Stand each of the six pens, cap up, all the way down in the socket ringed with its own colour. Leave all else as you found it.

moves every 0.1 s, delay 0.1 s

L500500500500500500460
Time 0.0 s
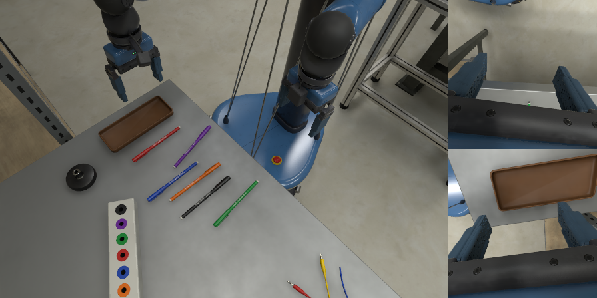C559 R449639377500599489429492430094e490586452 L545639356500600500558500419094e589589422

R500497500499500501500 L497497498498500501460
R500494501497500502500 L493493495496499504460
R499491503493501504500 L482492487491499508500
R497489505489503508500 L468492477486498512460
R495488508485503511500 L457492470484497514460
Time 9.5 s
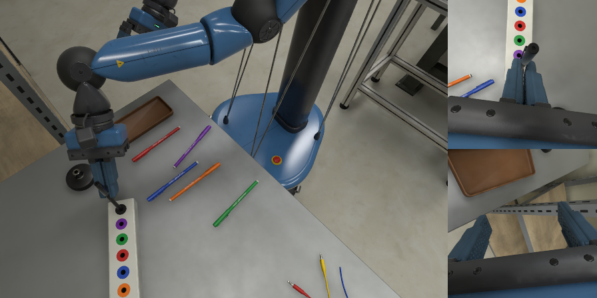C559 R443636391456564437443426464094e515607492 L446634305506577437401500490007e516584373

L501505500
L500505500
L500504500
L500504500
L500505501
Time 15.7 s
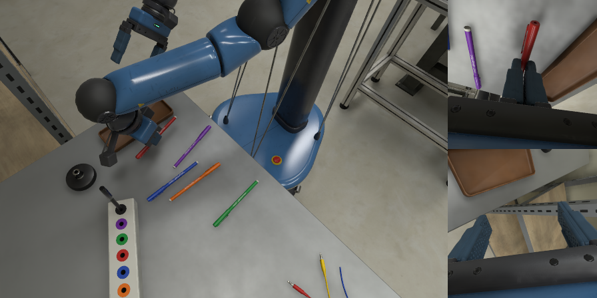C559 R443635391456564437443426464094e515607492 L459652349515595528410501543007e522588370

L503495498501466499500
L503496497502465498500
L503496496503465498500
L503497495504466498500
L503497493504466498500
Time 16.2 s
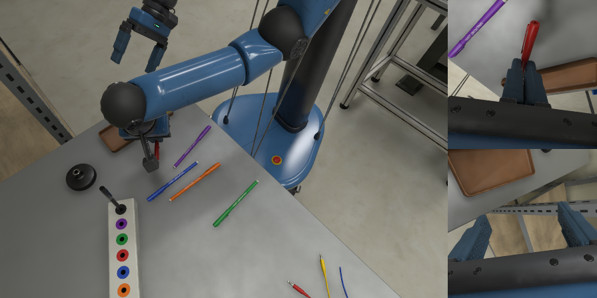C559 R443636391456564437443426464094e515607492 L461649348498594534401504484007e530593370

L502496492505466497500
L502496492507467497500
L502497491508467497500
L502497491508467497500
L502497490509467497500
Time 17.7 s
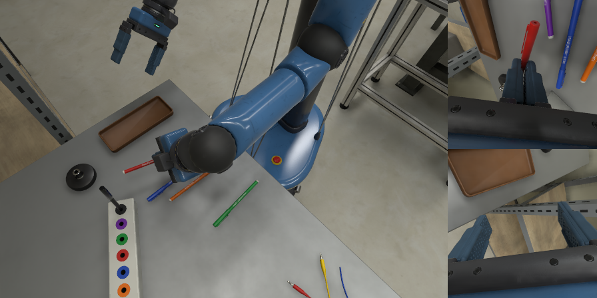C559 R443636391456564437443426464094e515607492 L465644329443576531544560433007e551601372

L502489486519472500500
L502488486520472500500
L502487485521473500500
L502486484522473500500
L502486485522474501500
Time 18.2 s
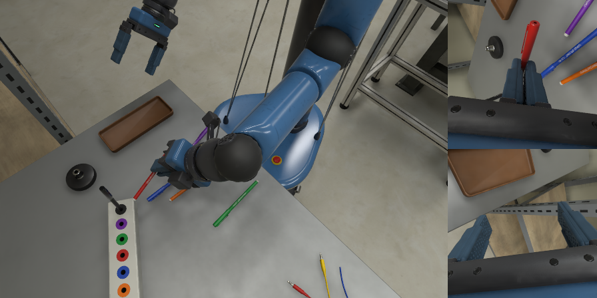C559 R443635391456564437443426464094e515607492 L466638321428566523566575491007e555602372

L502486485522475502500
L501486484523475502500
L500486484524475503500
L500487484525476504500
L500488483525477504500
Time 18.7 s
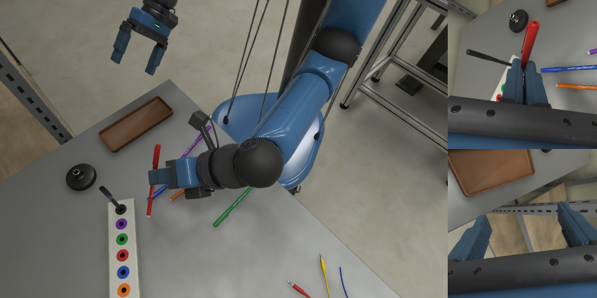C559 R443635391456564437443426464094e515607492 L467631313418556514554569548007e557603372

L499488482525478504500
L497489481526478505500
L497492480526478506500
L496494478526479507500
L493496474526481508500
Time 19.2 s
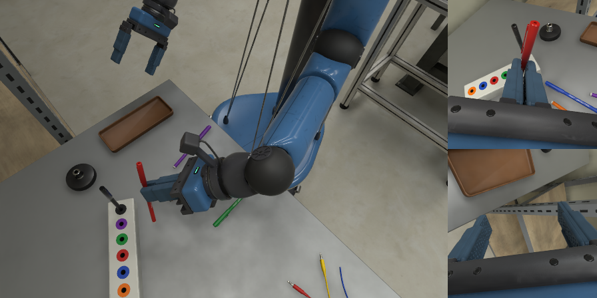C559 R443635391456564437443426464094e515607492 L466625302410544501519536592007e558603371

L489499467522484507500
L485503462517487505500
L483507465510493503500
L483509474
L487509485
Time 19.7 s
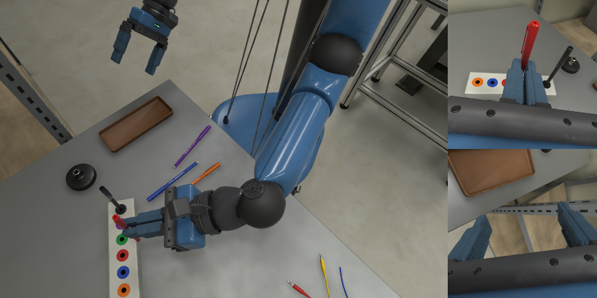C559 R443636391456564437443426464094e515607492 L458626283406534491491499600007e550595357

L492507494
hold
L500500501
hold
L500500500
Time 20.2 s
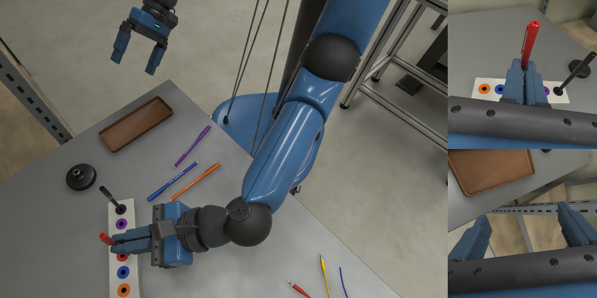C559 R443635391456564437443426464094e515607492 L455629281407535491491500600007e548593354

hold
L498500500
L496501500
L496501500
L496501500501499500500
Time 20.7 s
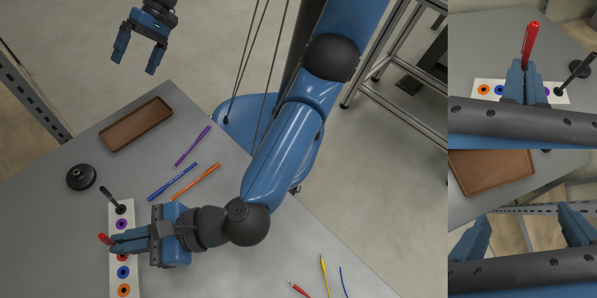C559 R443636391456564437443426464094e515607492 L454629280407535491491500600007e548593354

L496501500
L496501500
L496501500
L497501500
L498502500
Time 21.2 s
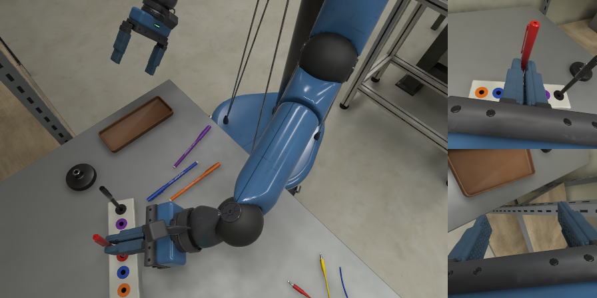C559 R443636391456564437443426464094e515607492 L452630280407535491490499599007e546592353

L499503500
L500504500
L500505500
L500505500
L501505500
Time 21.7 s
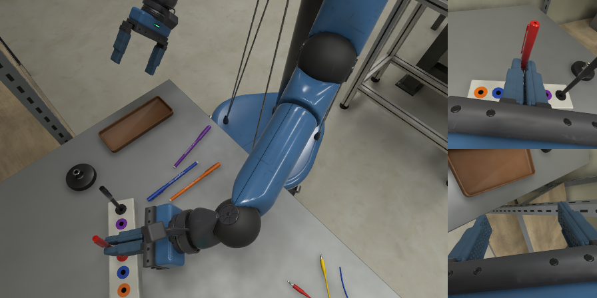C559 R443635391456564437443426464094e515607492 L451632280407535491490499599007e546591352

L501505500
L500505500
L500504500
L500504501
L500505500
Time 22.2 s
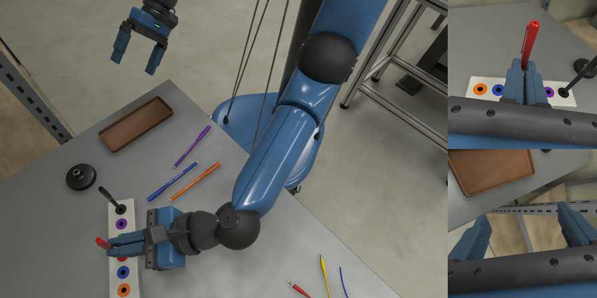C559 R443636391456564437443426464094e515607492 L452635280407535491490499599007e545591351

L500504500
L500504500
L500505500
L500505500
L501505501
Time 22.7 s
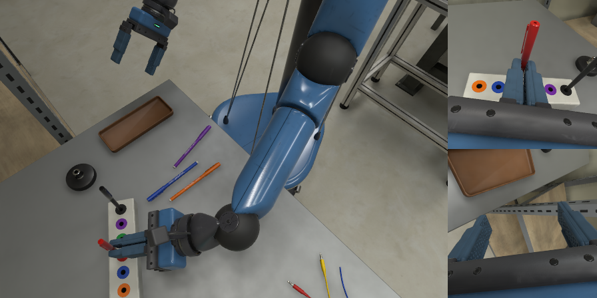C559 R443636391456564437443426464094e515607492 L451638280407535491490499599007e545590350

hold
hold
hold
L500501500
hold
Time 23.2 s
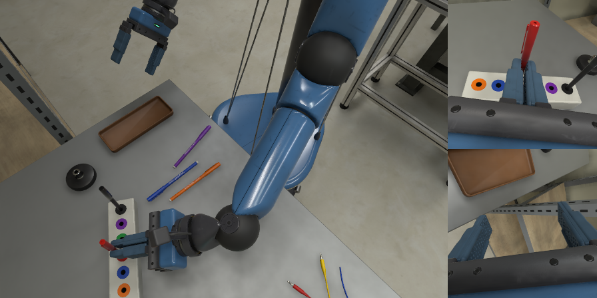C559 R443635391456564437443426464094e515607492 L452639280407534491490500599007e544589350

L500501500501500500514
hold
hold
hold
hold
hold
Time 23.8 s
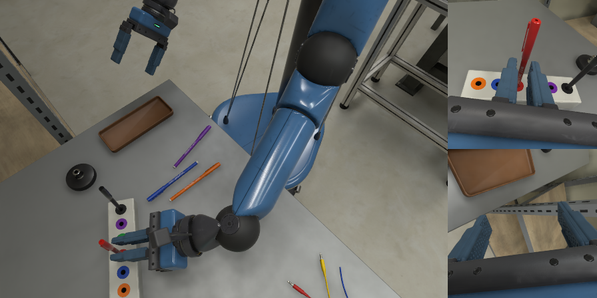C559 R443636391456564437443426464094e515607492 L452639280407535491490499599021e544589350

L500498500
hold
hold
hold
hold
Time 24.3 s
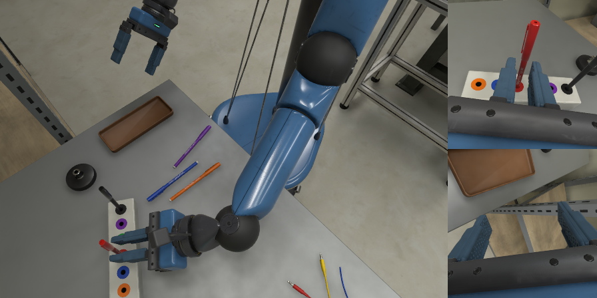C559 R443635391456564437443426464094e515607492 L452639280407535491490499599021e544589350

hold
hold
hold
L507498501498501499500
L513497503496503498500
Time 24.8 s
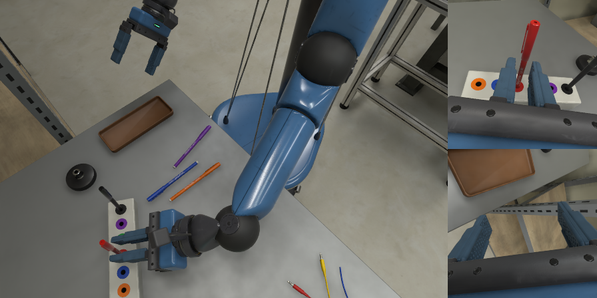C559 R443635391456564437443426464094e515607492 L452639280407535491490499599021e544589350

L516497506488508496500
L516497508480513493500
L514498511476516491500
L512498512474518491509
L510499513473519491500
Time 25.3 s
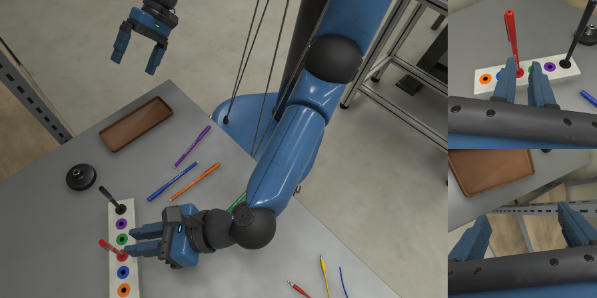C559 R443635391456564437443426464094e515607492 L460637284410543497509526596021e549594354

L509500514473519492500
L508500515474520492500
L508500515474521492500
L508500516474521493500
L507500516475521493500
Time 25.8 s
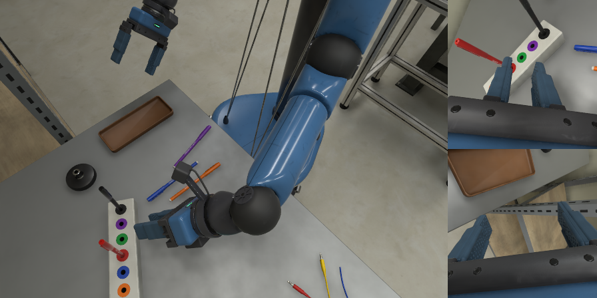C559 R443635391456564437443426464094e515607492 L465637293419558504551566555030e552597360

L507501516475522493500
L507500516476522494500
L507501517476523494500
L506501517476523494500
L506501518476523494500
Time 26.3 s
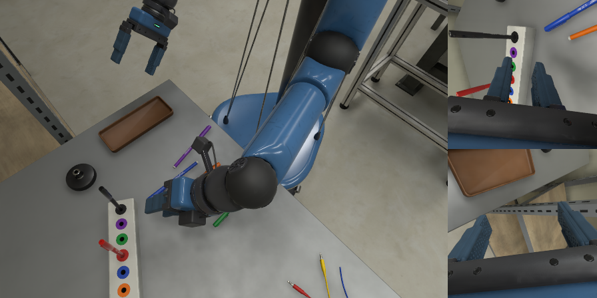C559 R443636391456564437443426464094e515607492 L469638302429571506570571494030e553600367

L506500518476523494500
L507501517477524494500
L507501517477525494500
L506501517477524494500
L506502518478524493500
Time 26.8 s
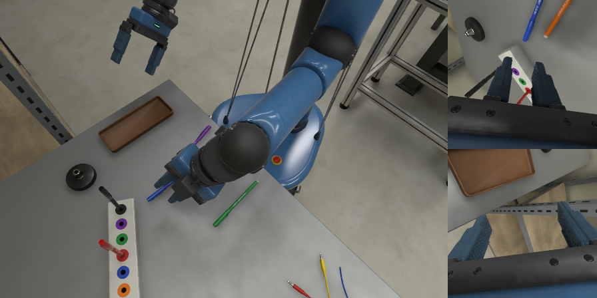C559 R443636391456564437443426464094e515607492 L473638311440580501560546435030e556603375

L506502518478525493500
L506501518478525493500
L505501518479525493500
L505502518479526493500
L506502517479526493500
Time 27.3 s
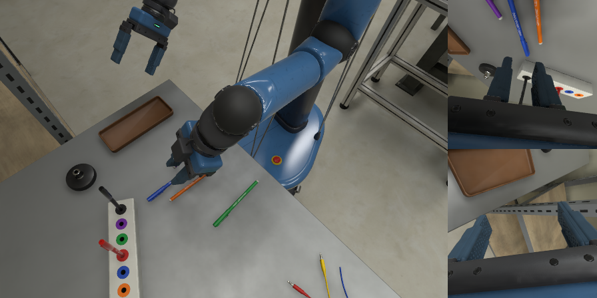C559 R443635391456564437443426464094e515607492 L476639320449586493528509404030e559605382

L506501517479525492500
L505502517479525492500
L505502517479526492500
L505502517479525491500
L505502517480525491500
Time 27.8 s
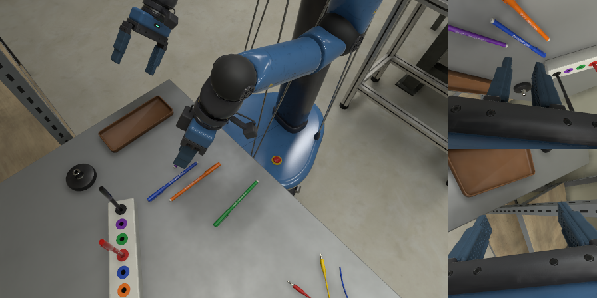C559 R443636391456564437443426464094e515607492 L479640331456588480472465411030e566607392

L505502517480525490500
L505503516479525490500
L504503516479525490500
L504502515480525489500
L504503515480524489500
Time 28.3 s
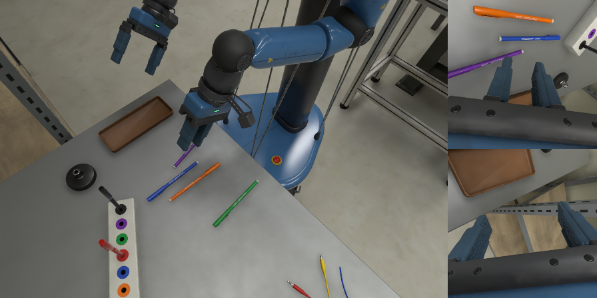C559 R443635391456564437443426464094e515607492 L482642340460585465429447454030e575607398

L504504515479524489500
L504504514479524488500
L503503513479523487500
L503504512479522487500
L503505511479522487500
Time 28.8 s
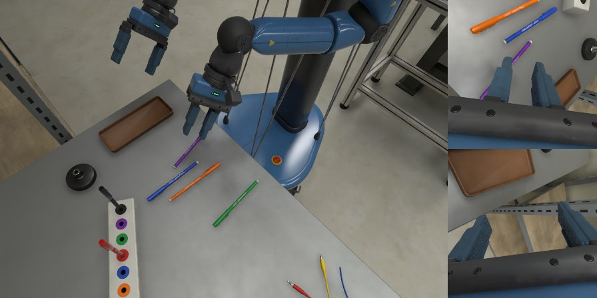C559 R443635391456564437443426464094e515607492 L483643347460578452410458506030e582607400

L502506509479521487500
L501507508480519487500
L500508505483515489500
L500509502487512492500
L499509500492507495500
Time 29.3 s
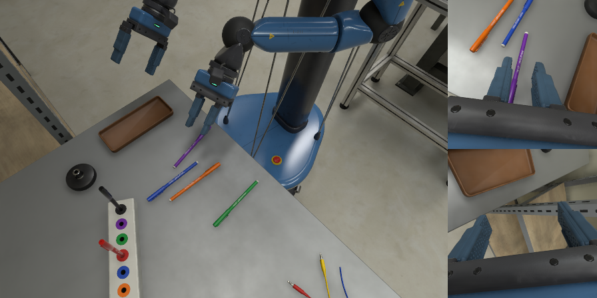C559 R443635391456564437443426464094e515607492 L484647352457566438415494552030e589606399

L499508499497503498500
L499504499499501499500
hold
hold
hold
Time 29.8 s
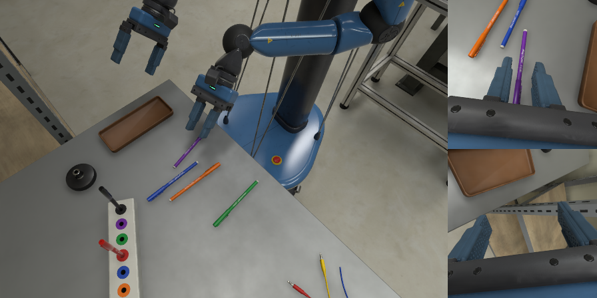C559 R443635391456564437443426464094e515607492 L484650351457564437418501557030e588606399

L499506499
L498512497500500501500
L497514495
L497513495
L498510497
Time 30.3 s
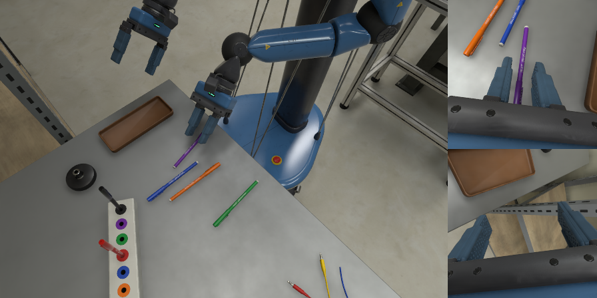C559 R443635391456564437443426464094e515607492 L483655350456564437418500557030e587606399

L499506499
L499503499
hold
hold
L500500500500500500470
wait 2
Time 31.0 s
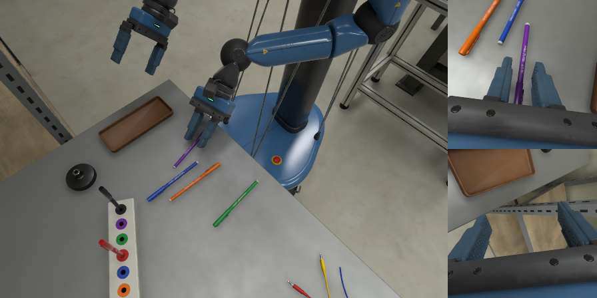C559 R443635391456564437443426464094e515607492 L482658349456564437418500557030e586606399

hold
hold
hold
hold
hold
L500492500501500500504
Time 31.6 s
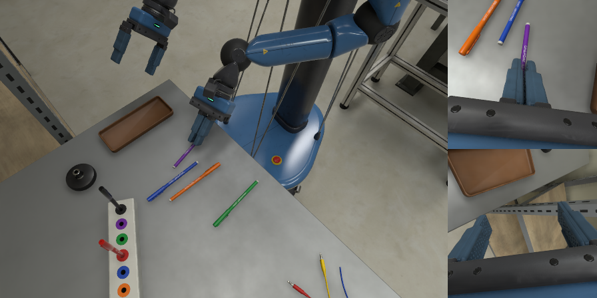C559 R443635391456564437443426464094e515607492 L482658349456564437418500557007e586606399

L500484498503498501500
L498478492509491504500
L496473486515484507500
L493474480519480509500
L491477476521477510500
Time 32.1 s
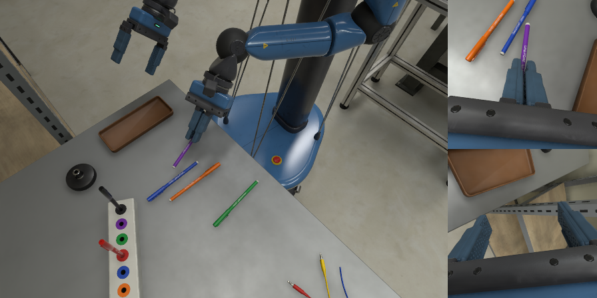C559 R443635391456564437443426464094e515607492 L482648346460570440411488545007e583607399

L490479473521477511500
L490480472521477511500
L489481471521477511500
L488482471521477511500
L488483470521477511500
